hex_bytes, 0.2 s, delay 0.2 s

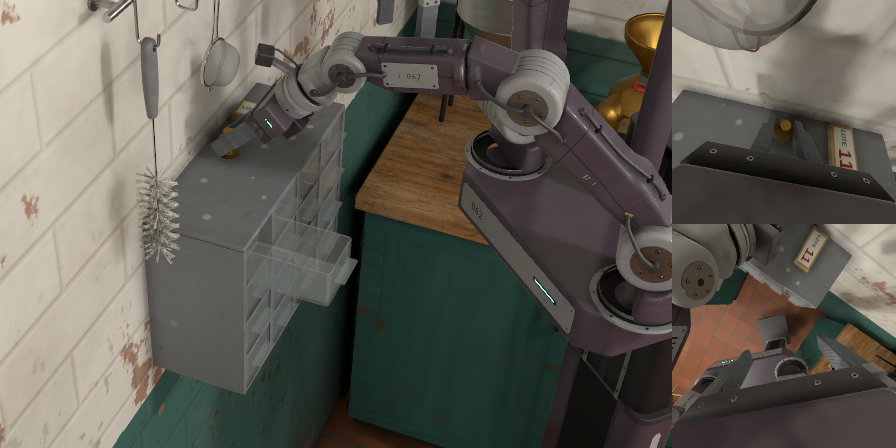R 142 834 1461, 0 100 0, -41 0 91, 110. L -115 989 1393, -66 71 25, 36 0 93, 30. Camera 2415, 3 63 77, 100 -5 0

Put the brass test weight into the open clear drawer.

8008008008008008000007F980074F800800800D23
